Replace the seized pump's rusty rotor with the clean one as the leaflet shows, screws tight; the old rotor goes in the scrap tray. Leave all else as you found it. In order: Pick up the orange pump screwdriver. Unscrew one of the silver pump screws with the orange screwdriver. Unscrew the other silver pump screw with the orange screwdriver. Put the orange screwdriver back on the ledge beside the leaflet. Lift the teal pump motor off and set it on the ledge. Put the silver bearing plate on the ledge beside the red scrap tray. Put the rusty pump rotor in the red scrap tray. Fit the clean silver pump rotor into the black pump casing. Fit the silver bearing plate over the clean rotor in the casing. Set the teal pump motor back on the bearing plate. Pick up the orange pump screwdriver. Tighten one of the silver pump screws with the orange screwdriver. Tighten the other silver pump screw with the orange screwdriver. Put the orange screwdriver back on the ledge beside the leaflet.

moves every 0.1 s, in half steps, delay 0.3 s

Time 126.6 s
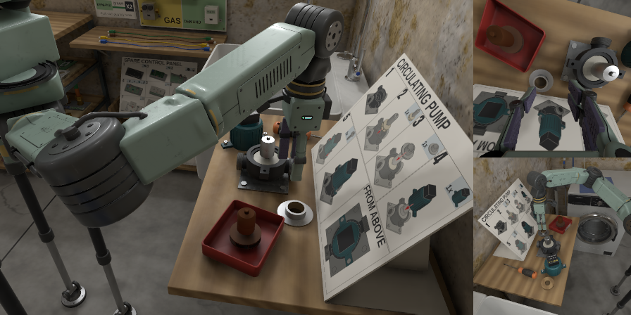C537 R531606378500600500489500599058e463565323

hold
hold
R500500500
hold
hold
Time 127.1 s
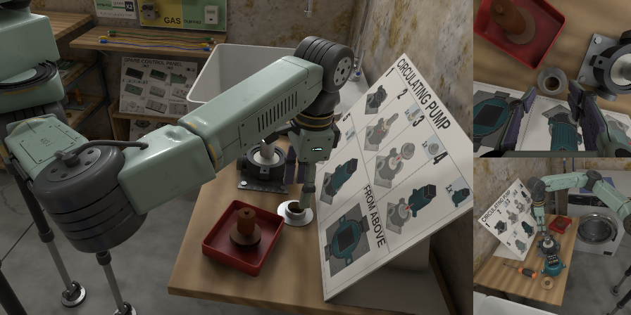C537 R532611375500600500488500599058e462569321

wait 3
R499524502500500500496
R499548502
R500554500
R500542500
R500528500
R500518500
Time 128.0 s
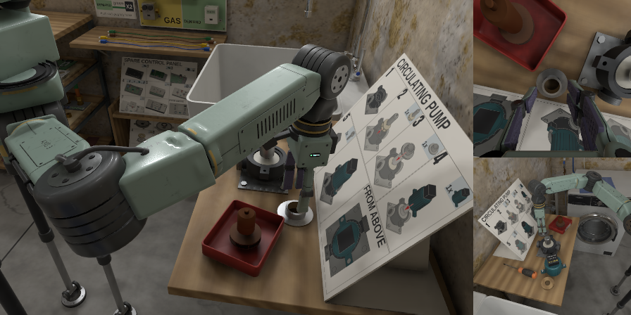C537 R532618375500600500488500599054e462572320

hold
R500504500
R500500500
R500500500500500500475
hold
